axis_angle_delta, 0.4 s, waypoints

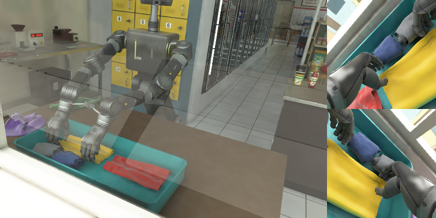R 694 -40 839, -5 0 -100, 99 12 -5, 34, tips 15 22 124, 21 71 125, 4 71 125, -13 71 122, -28 73 109. L 700 142 838, -5 0 -100, -99 12 5, 33, tips 15 -23 124, 21 -71 126, 4 -71 125, -13 -72 122, -28 -74 109. Base. Camera 1428 805 1463, -83 -40 -38, -46 88 9

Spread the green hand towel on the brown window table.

right position: -4.4 -0.1 9.9; gripper: 3.3; thumb: 0.0 0.0 0.0; index: 0.0 0.0 0.0; middle: 0.0 0.1 0.0; ring: 0.0 0.0 0.0; little: 0.0 -0.1 0.0
left position: -4.3 0.0 9.9; gripper: 3.3; thumb: 0.0 0.0 0.0; index: 0.0 0.0 0.0; middle: 0.0 -0.1 0.0; ring: 0.0 0.1 0.0; little: 0.0 0.0 0.0
base: 0.0 0.0 0.0
